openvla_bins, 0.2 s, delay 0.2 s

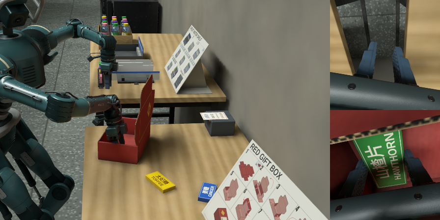R -179 166 1778, 18 94 30, 17 -33 93, 57. L -270 -118 2093, -4 92 40, 13 -39 91, 26. Base. Camera 1682, 4 -91 -41

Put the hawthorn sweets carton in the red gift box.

128 128 128 127 128 128 167 128 128 128 128 128 128 60 128 128 128
